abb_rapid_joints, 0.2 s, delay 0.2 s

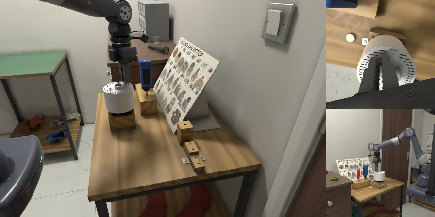R joints -33 34 77 0 69 5, 464 266 183, 1 0 -100, 48 -88 1, 8. Torso joints 476. Base. Camera 435 -463 468, 20 85 -50, 97 -23 -1
MoveAbsJ [-33.4,33.5,76.7,-0.4,69.4,4.8], vmax, fine, tool0;
g_MoveTo 7.9;
Set_torso [476.2];
Set_base [0.0,0.0,0.0];

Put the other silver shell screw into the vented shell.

MoveAbsJ [-33.4,33.9,77.0,-0.4,68.6,4.8], vmax, fine, tool0;
g_MoveTo 0.0;
Set_base [0.0,0.2,0.0];
